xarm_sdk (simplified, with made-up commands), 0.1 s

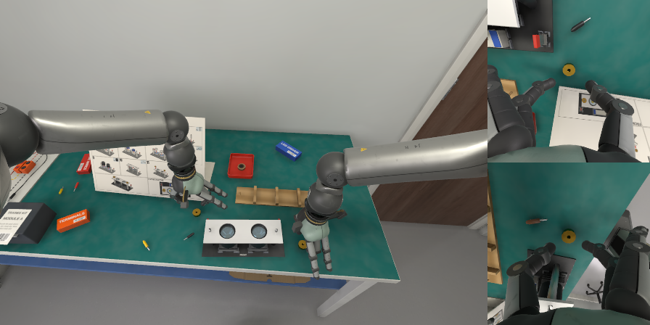R 430 -184 851, 0 0 -100, -94 -33 0, 42, tips 0 -31 145, 23 95 135, 0 29 146, -23 103 129. L 547 162 875, -1 0 -100, 1 100 0, 48, tips 0 36 145, 23 -102 129, 0 -29 146, -23 -101 131. Base. Head 0 48. Camera 135 0 1530, 67 0 -75, 0 -100 0
right.set_servo_cartesian([429.7, -183.8, 851.3, -179.9, 0.1, -70.8])
right.set_gripper_position(282)
right.move_thumb(0.0, -30.7, 144.9)
right.move_index(23.0, 95.4, 135.3)
right.move_middle(0.0, 28.8, 146.4)
right.move_ring(-23.0, 102.7, 129.0)
left.set_servo_cartesian([547.2, 162.4, 875.3, -179.9, -0.8, 179.5])
left.set_gripper_position(321)
left.move_thumb(0.0, 36.5, 145.0)
left.move_index(23.0, -102.3, 129.3)
left.move_middle(0.0, -28.8, 146.4)
left.move_ring(-23.0, -101.0, 130.7)
base.move(0.0, 0.0, 0.0)
head.move(-0.1, 48.0)

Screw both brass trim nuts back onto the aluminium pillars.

right.set_servo_cartesian([429.5, -183.8, 851.5, -179.9, 0.2, -70.8])
right.move_thumb(0.0, -31.2, 145.1)
right.move_index(23.0, 99.5, 131.6)
right.move_middle(0.0, 28.6, 146.4)
right.move_ring(-23.0, 102.2, 128.5)
left.set_servo_cartesian([547.5, 163.0, 853.9, -180.0, -0.5, 179.3])
left.set_gripper_position(295)
left.move_thumb(0.0, 32.7, 145.0)
left.move_index(23.0, -103.3, 129.2)
left.move_middle(0.0, -28.9, 146.8)
left.move_ring(-23.0, -102.0, 129.5)
base.move(0.1, 0.0, 0.0)
head.move(-0.2, 47.9)
